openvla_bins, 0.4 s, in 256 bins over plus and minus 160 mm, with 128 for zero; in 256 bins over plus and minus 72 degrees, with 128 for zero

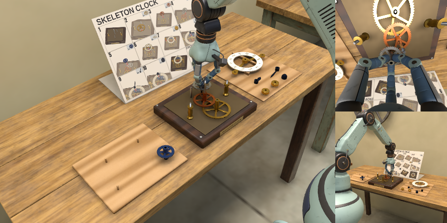R 113 -104 1113, 0 76 65, -100 1 -2, 8, tips 0 -13 146, 10 6 147, -10 6 147. Base. Camera 758, -3 -75 -66

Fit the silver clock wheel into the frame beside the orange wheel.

128 134 133 128 128 128 0 128 128 128 128 128 128 128 128 128 128 128 128
